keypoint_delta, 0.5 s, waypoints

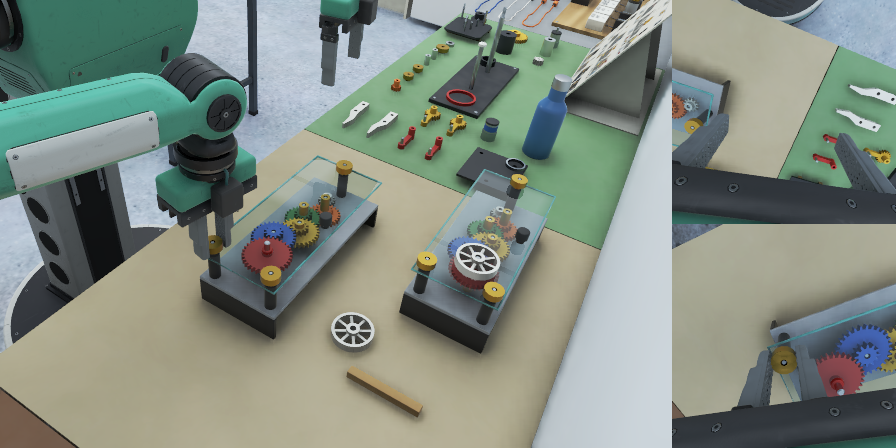R -116 499 524, -1 100 1, 67 0 74, 24. L 44 403 871, 1 100 -1, 36 1 93, 110. Base. Camera 605, 6 65 75, 100 -9 0

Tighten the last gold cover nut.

R499500500512499538491500462 L500500500 B500500500
